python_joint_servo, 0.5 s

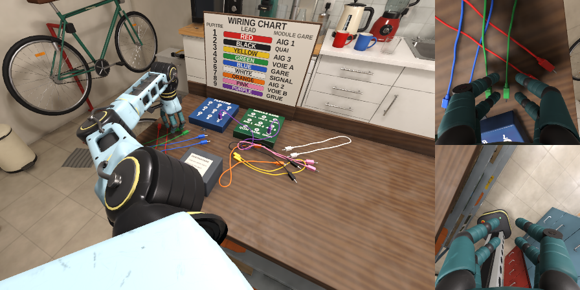R joints 116 72 -100 119 -76 99 -29, 396 -284 195, 0 0 -100, -23 -97 0, 25, tips 19 -20 131, 19 20 131, -19 20 131, -19 -20 131. L joints 129 119 -113 68 -112 95 59, 179 731 32, -1 0 -100, -28 96 0, 24, tips 18 20 131, 19 -20 131, -19 -20 131, -19 20 131. Torso joints 677. Base. Head 66 44. Camera 85 77 531, 29 66 -69, 92 -40 0
right.servo_j([2.026, 1.253, -1.742, 2.075, -1.320, 1.731, -0.510])
right.gripper.move(0.025)
right.move_thumb(0.019, -0.020, 0.131)
right.move_index(0.019, 0.020, 0.131)
right.move_middle(-0.019, 0.020, 0.131)
right.move_ring(-0.019, -0.020, 0.131)
left.servo_j([2.257, 2.071, -1.969, 1.195, -1.948, 1.660, 1.024])
left.gripper.move(0.024)
left.move_thumb(0.018, 0.020, 0.131)
left.move_index(0.019, -0.020, 0.131)
left.move_middle(-0.019, -0.020, 0.131)
left.move_ring(-0.019, 0.020, 0.131)
torso.move(0.677)
base.move(0.000, 0.000, 0.000)
head.move(1.156, 0.760)

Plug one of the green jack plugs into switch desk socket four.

right.servo_j([2.026, 1.248, -1.742, 2.073, -1.319, 1.731, -0.507])
right.move_thumb(0.019, -0.021, 0.131)
right.move_index(0.019, 0.021, 0.130)
right.move_middle(-0.019, 0.021, 0.131)
right.move_ring(-0.019, -0.021, 0.131)
left.servo_j([2.270, 2.075, -2.046, 1.166, -1.929, 1.590, 1.018])
left.gripper.move(0.025)
head.move(1.154, 0.760)
